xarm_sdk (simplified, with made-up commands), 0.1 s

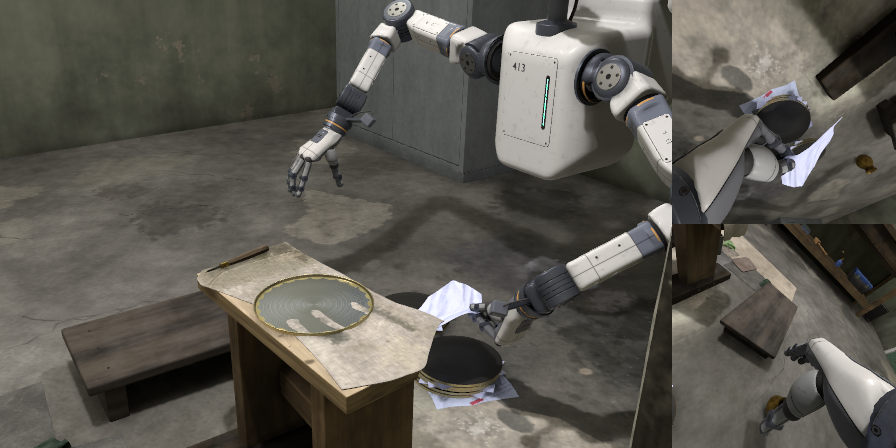R 391 -363 311, 0 0 -100, 100 0 0, 96, tips 15 -12 123, 21 106 124, 4 106 125, -13 107 122, -28 104 102. L 333 138 192, -5 -99 -16, 1 -16 99, 0, tips 16 -38 125, 21 -49 125, 3 -49 126, -13 -47 122, -27 -49 109. Camera 1148 985 864, -47 -79 -39, -86 52 -2
right.set_servo_cartesian([391.2, -363.5, 311.2, -180.0, 0.0, 90.0])
right.set_gripper_position(850)
right.move_thumb(14.9, -12.0, 123.1)
right.move_index(21.1, 105.6, 124.2)
right.move_middle(3.9, 106.3, 125.3)
right.move_ring(-12.6, 106.7, 121.6)
right.move_little(-28.2, 104.3, 102.2)
left.set_servo_cartesian([333.3, 138.1, 192.0, 99.2, 0.8, -2.7])
left.set_gripper_position(0)
left.move_thumb(15.9, -37.7, 125.0)
left.move_index(21.2, -49.1, 125.2)
left.move_middle(3.5, -48.9, 125.8)
left.move_ring(-12.5, -46.9, 122.0)
left.move_little(-27.2, -49.1, 109.3)

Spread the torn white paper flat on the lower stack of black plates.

right.set_servo_cartesian([391.1, -363.6, 311.2, -180.0, 0.0, 90.0])
left.set_servo_cartesian([331.4, 131.2, 192.0, 99.2, 0.7, -2.7])
left.move_thumb(16.6, -55.2, 118.9)
left.move_index(20.5, -40.8, 122.3)
left.move_middle(4.4, -44.3, 123.3)
left.move_ring(-12.5, -47.3, 122.0)
left.move_little(-27.5, -49.3, 109.3)
